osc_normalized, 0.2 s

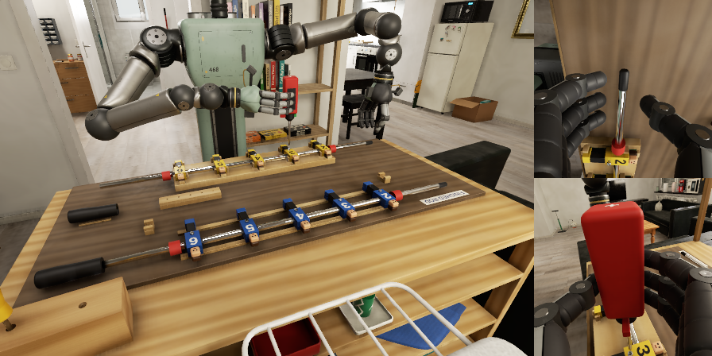R 445 109 224, 24 97 -9, 97 -24 -2, 35, tips 0 -28 145, 23 24 146, 0 25 146, -23 25 146. L 461 435 109, 0 -8 -100, 100 -2 0, 34, tips 0 27 145, 23 -25 146, 0 -25 147, -23 -25 146. Base. Camera 1250 -247 424, -83 29 -47, 34 94 -2

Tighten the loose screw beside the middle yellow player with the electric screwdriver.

[-0.007, 0.008, -0.022, -0.014, 0.009, 0.000, 0.68, 0.000, 0.000, 0.000, 0.000, 0.000, 0.000, 0.000, 0.000, 0.000, 0.000, 0.000, 0.000, 0.000, 0.000, 0.000, 0.000, 0.000, 0.000, 0.46, 0.000, 0.000, 0.000, 0.000, 0.000, 0.000, 0.000, 0.000, 0.000, 0.000, 0.000, 0.000, 0.000, 0.000, 0.000]
